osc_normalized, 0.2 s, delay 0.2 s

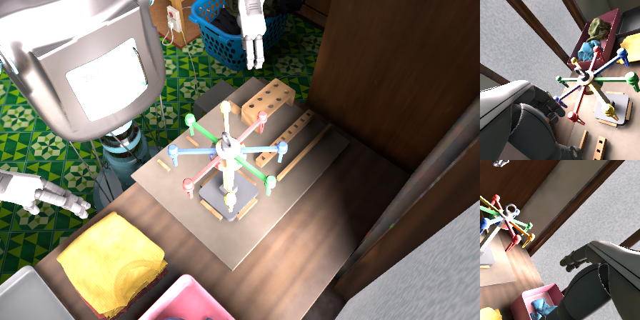R 447 -282 353, 26 22 -94, 72 61 34, 96, tips 15 -12 123, 21 106 124, 4 106 125. L 405 247 373, 0 0 -100, -87 50 0, 50, tips 16 -14 124, 21 -79 125, 4 -79 125. Base. Camera 879 -238 991, -37 37 -85, 68 73 2

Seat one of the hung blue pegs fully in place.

done
